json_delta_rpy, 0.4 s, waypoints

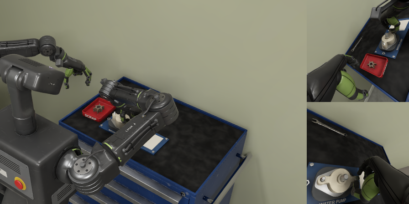R 511 -49 1020, 0 -1 -100, 87 -49 0, 8, tips 18 29 107, 18 61 108, 6 44 64, -10 41 57, -22 41 52. L 493 228 1104, 0 -1 -100, -85 53 -1, 73, tips 15 -3 124, 24 -90 125, 7 -91 125, -10 -40 66, -22 -39 60. Base. Camera -595 -804 2111, 69 41 -59, 55 -84 6

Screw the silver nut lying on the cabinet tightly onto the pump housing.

{"right": {"position": {"x": 1.7, "y": 1.1, "z": -2.0}, "rotation": {"roll": 0.3, "pitch": 0.3, "yaw": 50.0}, "grip": 0.10, "thumb": {"thumb_x": -0.5, "thumb_y": 0.7, "thumb_z": -0.6}, "index": {"index_x": -1.0, "index_y": 1.9, "index_z": 0.0}, "middle": {"middle_x": 0.0, "middle_y": -1.0, "middle_z": 7.3}, "ring": {"ring_x": 0.0, "ring_y": -1.1, "ring_z": 5.3}, "little": {"little_x": 1.0, "little_y": -3.0, "little_z": 4.1}}, "left": {"position": {"x": 0.3, "y": 0.1, "z": -0.2}, "grip": 0.75, "thumb": {"thumb_x": -0.2, "thumb_y": 0.3, "thumb_z": 0.0}, "index": {"index_x": 0.0, "index_y": 0.2, "index_z": 0.0}, "middle": {"middle_x": 0.0, "middle_y": -0.1, "middle_z": 0.0}, "ring": {"ring_x": 0.0, "ring_y": -0.1, "ring_z": 0.2}, "little": {"little_x": 0.6, "little_y": 0.1, "little_z": -0.4}}, "base": {"forward": 0.1, "left": 0.3, "turn_left": 0.0}}
